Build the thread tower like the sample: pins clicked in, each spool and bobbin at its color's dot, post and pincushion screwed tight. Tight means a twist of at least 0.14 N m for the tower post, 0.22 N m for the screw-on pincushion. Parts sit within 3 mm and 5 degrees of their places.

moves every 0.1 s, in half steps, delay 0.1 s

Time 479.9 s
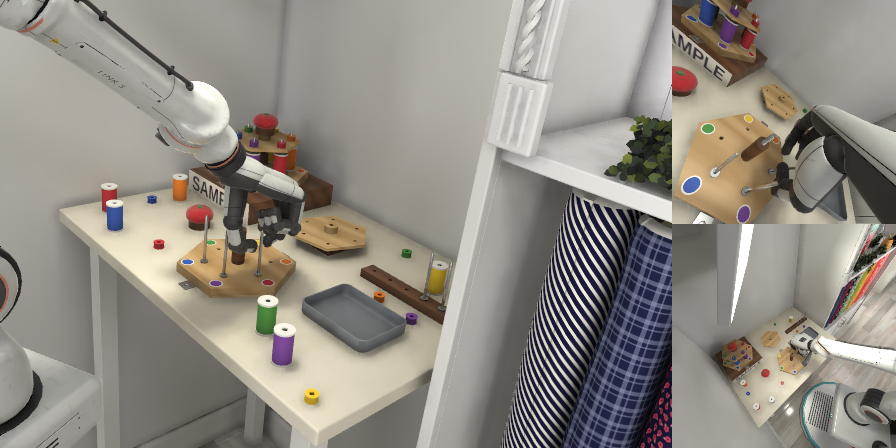C524 R485635508509600497573496568008t524545655i526587657m509563599r486559588l469556581e400520415

Ri500501499m500499506r500500503l501500502
R501496498m500500503l501500502
R499480497m500500503r500499502
R500460500t500501500r500499502
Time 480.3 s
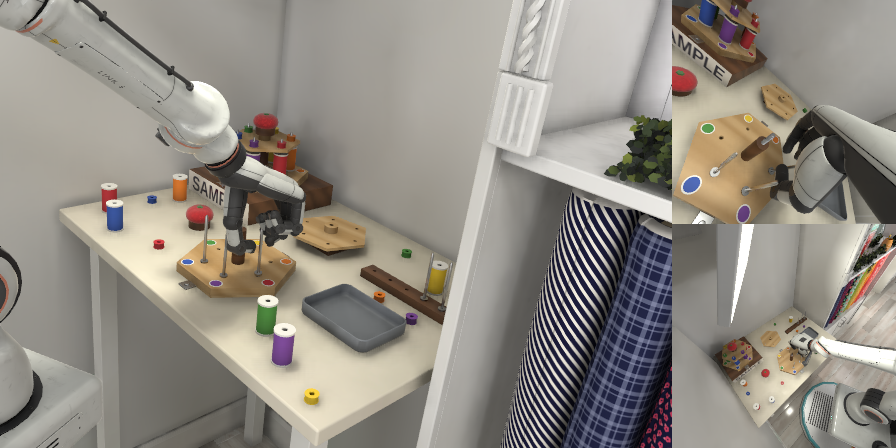C524 R485633508509600497573496568011t524544654i525589656m509562604r486558592l470555585e399520414

R500436500
R507422498r500499501
R535428495499500502500
R570450493499500504500
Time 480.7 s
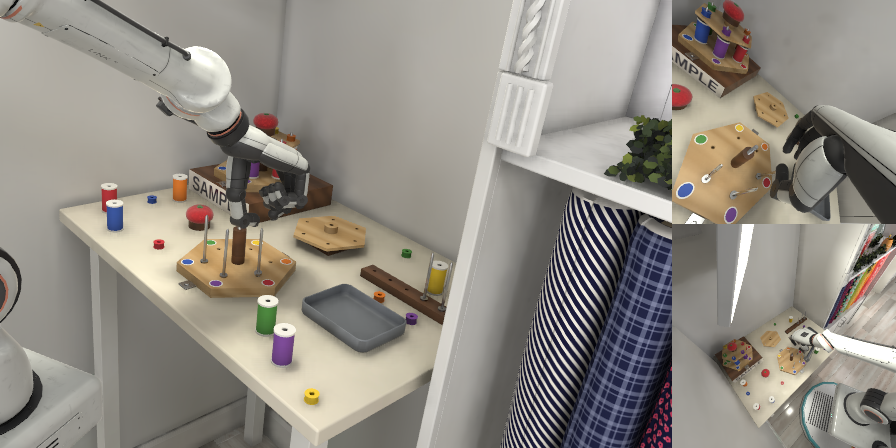C524 R487620507509600497573495568010t524545654i525589656m509562606r486557593l470555585e395521410

R596478489501500504500
R609496487503502505500
R610504485
R610506485501502503500
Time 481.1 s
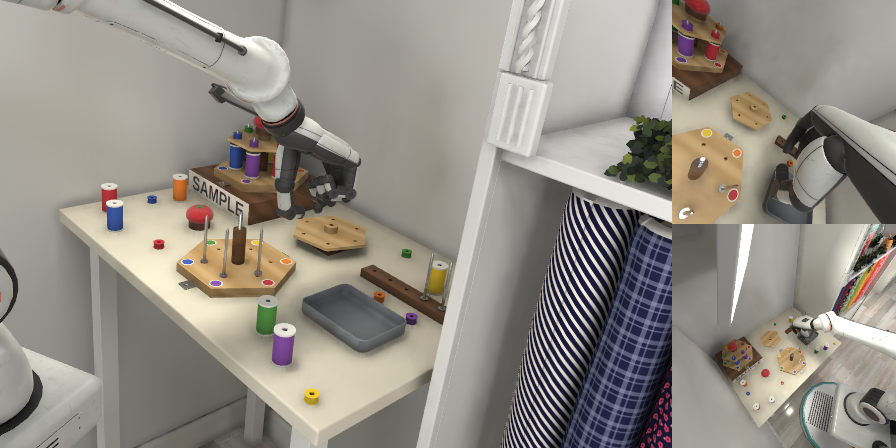C524 R510616505504600498573498568010t524545654i525589656m509562606r486557593l470555585e407520422

R610506485501500503500
R610506485501500503500
R610504485502502501500
R605504486502502501500
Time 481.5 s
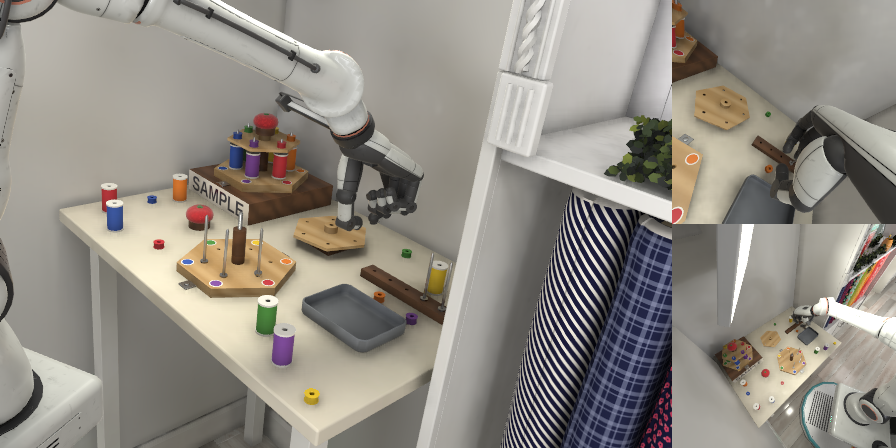C524 R531617503501600499573501568010t524545654i525589656m509562606r486557593l470555585e420522428

R594504488
R583504489
R566506490
R551508493
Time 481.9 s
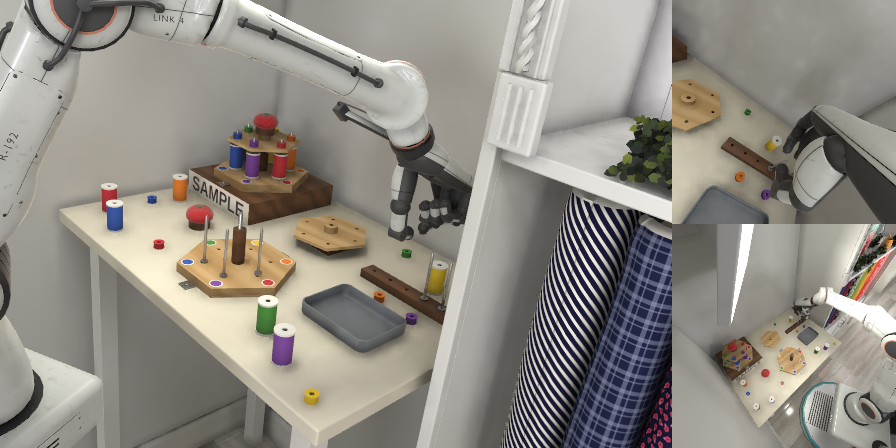C524 R551618501499600499573501568010t524545654i525589656m509562606r486557593l470555585e436528433

R531510495
R515512499
R504508499501500498500
hold
